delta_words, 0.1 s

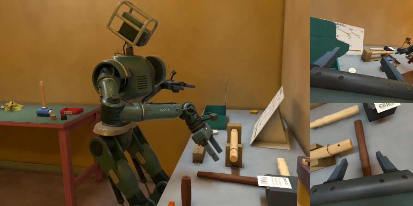R 233 424 1066, 55 81 -20, -36 1 -93, 77. L 199 260 1779, 74 7 -67, -66 -3 -75, 110. Base. Camera 533, -1 19 98, 100 3 0

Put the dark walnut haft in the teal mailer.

R right 3 down 20 near 4 cw 1 close 11 L right 0
